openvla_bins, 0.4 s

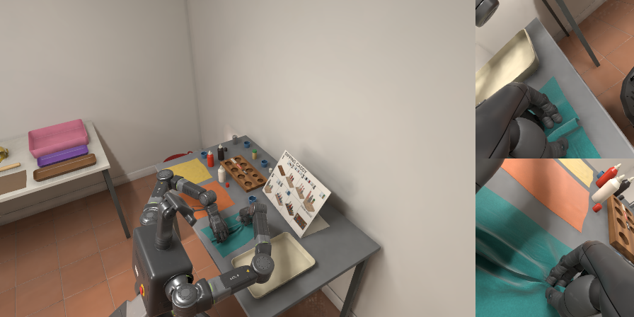R 40 359 1675, 2 81 59, -48 -51 71, 0, tips 15 43 122, 21 58 125, 4 58 125, -12 53 122, -28 54 109. L -107 418 1598, 4 83 56, -49 -47 73, 20, tips 15 -31 124, 21 -66 125, 4 -66 125, -12 -66 122, -28 -68 110. Base. Camera 1281, -2 -81 -58

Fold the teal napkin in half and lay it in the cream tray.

128 128 128 128 128 128 0 128 128 128 128 128 128 128 128 128 128 128 128 128 128 128 129 129 126 128 128 128 0 129 114 124 128 135 127 128 132 127 128 131 128 128 131 128 128 128 128
